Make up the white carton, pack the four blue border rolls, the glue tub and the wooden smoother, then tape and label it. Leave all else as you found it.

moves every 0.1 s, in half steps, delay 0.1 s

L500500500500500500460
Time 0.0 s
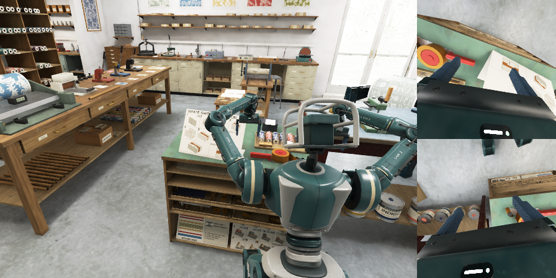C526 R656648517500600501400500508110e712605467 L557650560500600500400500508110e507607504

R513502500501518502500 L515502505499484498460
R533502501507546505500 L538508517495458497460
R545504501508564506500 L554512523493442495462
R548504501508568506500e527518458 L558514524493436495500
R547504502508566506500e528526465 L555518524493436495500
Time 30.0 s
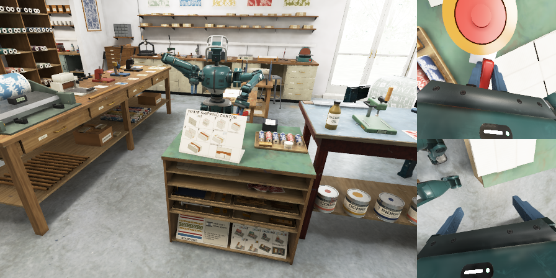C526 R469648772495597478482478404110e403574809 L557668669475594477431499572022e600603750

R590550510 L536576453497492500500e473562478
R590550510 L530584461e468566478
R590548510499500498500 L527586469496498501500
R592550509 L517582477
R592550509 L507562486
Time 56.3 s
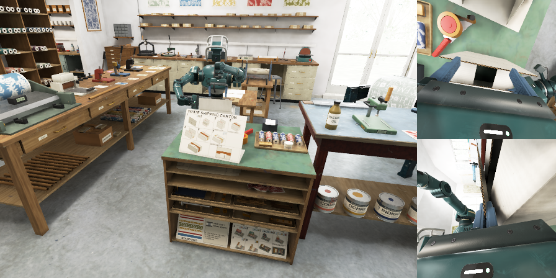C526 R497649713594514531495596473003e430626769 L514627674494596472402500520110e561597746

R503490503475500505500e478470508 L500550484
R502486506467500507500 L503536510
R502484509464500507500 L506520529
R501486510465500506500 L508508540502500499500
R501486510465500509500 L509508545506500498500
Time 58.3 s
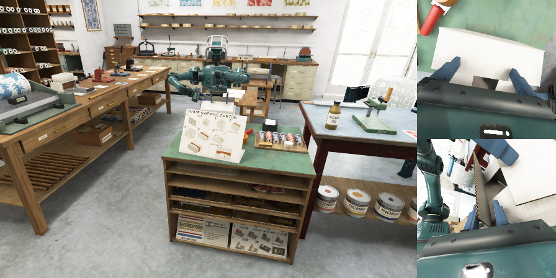C526 R497642718592537516485567427030e415613777 L518641691499600495402500519110e572603744

R439500512e468494524 L492438470487500503500
R424500515 L493432467484500503500
R429500516 L494438468486500502500
R458500509 L496462480491500502500
R486500502 L498486491
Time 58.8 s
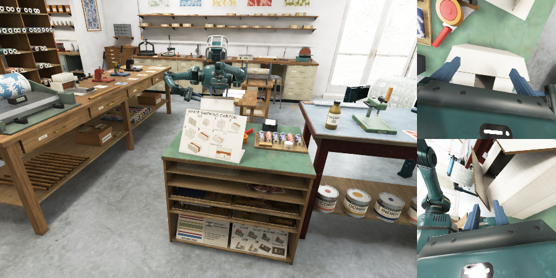C526 R481642721592537515485567427030e406613783 L516625683497599483402500519110e565595746

hold
R500500500
hold
hold
R466482513498500501540 L532504491506478510460
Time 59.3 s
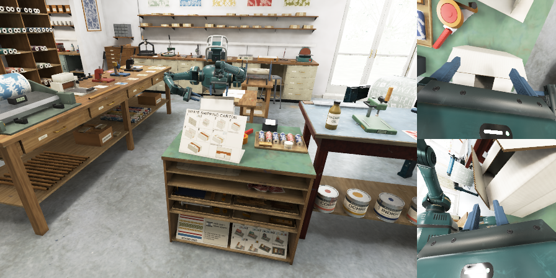C526 R481642721592537516485567427030e406613783 L516625683496598483402500519110e564595746

R431468524497504503540 L561506482511454522460
R418478518495514507540 L571506479513446528460
R415498505492524512540e454478560 L571506479515446530460
R407514493489532518540 L571506476516446528500
R405522487487536522540 L570504477515446527500
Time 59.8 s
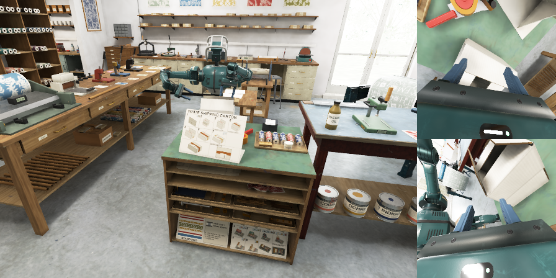C526 R458639723589546497467560427066e394608798 L535626677478597490407476471073e579599745

R402526487485538523540 L570504477515446527500
R400526485485540523534 L570506477515446527500
R400526485484540521500 L566512475513444528500
R402526487484540521500 L559518476513444528500
R400524485487540522500e483498557 L549524477515444530500
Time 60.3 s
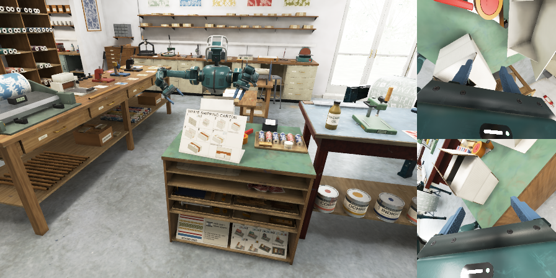C526 R431646719569559458430539440109e385609817 L553629670459590486445463425060e593604747

R399522486487540522500e486500551 L538530480515446527500
R397522488485540523500e488504547 L530536482514448525500
R396522489485540523500 L523542483512448526500
R397522488484540521500 L517548483513448528500
R397520488486540520500 L514550483515448527500
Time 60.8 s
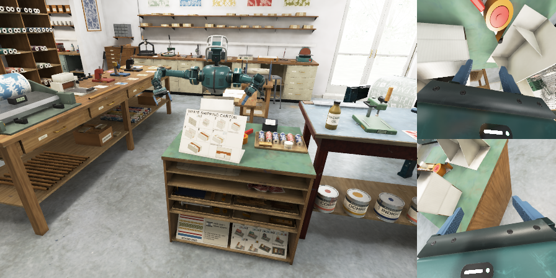C526 R402652715535562429407515468109e382610829 L561640665446580473499467405060e606615751

R396522492487540522500 L513554484515448527500
R401518492487538522500e496518517 L511554485513448528500
R439510497490524513500 L511554485512450526500
R479504500 L510550487512454524500
L509548489511460519500
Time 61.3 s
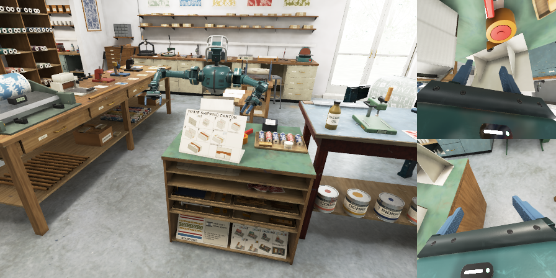C526 R383655714507557418400500492109e381613833 L564654661445571456550486414060e616625757

L509552489512464514500
L511578491515468508500e501514502
L508596494517474504500e492518497
L506568498511484501500e492518497
L503526500504494499500
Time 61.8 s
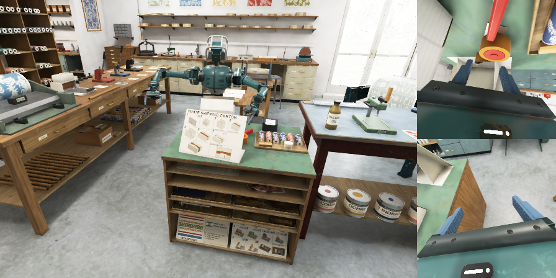C526 R383655713507557418400500492109e381613833 L566674659452573451571500430060e616630758

R500500500
hold
hold
hold
L499536498495498504500
L496572495489496509500
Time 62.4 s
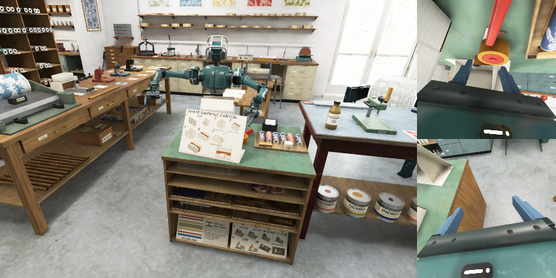C526 R383655713507557418400500492109e381613833 L566677659452572450572500431060e616632758

L497584497488498510500
L497574497489498512500
L497560500492498509500
L499546498492500506500
L500526500
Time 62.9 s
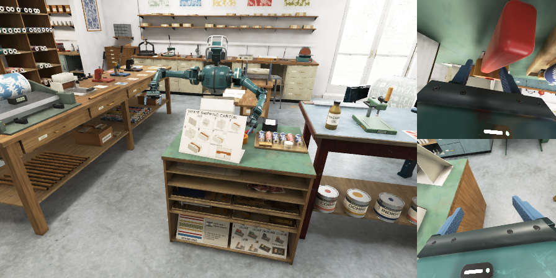C526 R383655713507557418400500492109e381613833 L566695658447562443573500432060e614644761

L500510500
hold
L500500500500500500460
L500500500500500500460
L500500500500500500460
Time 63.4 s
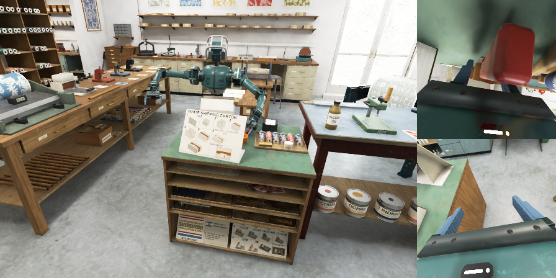C526 R383655713507557418400500492109e381613833 L566697658447562442573500432048e614645761

L500500500500500500460
L500500500500500500461
hold
hold
hold
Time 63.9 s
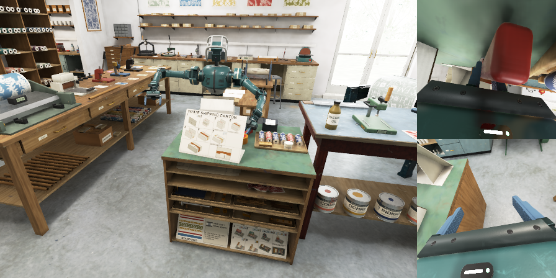C526 R383655713507557418400500492109e381613833 L566697658446562442573500432022e614645761

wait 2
R543484510499488498500 L500466500
R583468521496478498500 L501432502497502497500
R599460526496474498500 L500402506491508492500
R597462528496472498500 L502400514487516488500
R597464525496472498500 L503398519483524483500
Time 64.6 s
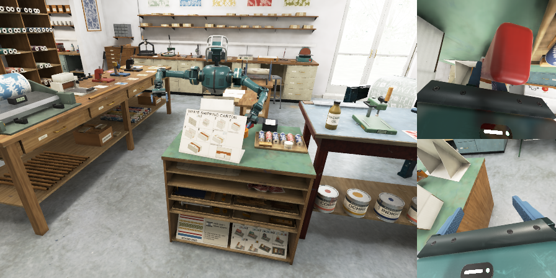C526 R403648719523555419404501473109e381614838 L566679660447564444568492427022e619636762

R599464526495474497500 L505398522479528478500
R599462526495474497500 L504396523478528477500
R599462526497472497500 L503394521479528476500
R599462526496472498500e502486490 L504396520479528476500
R597462528495474497500e502482490 L505396522478528477500
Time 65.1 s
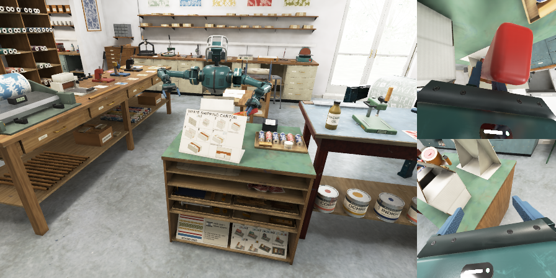C526 R430637726543551426413501450109e381612838 L567652666448567447541465416022e625625764

R597462528495474497500 L504396523479528478500
R596466526496474498500 L501398523481528477500
R597472518499476498500 L494402521479528476500
R597476512499478498500 L484406521478528477500
R600480504499482498500 L473414523479528478500
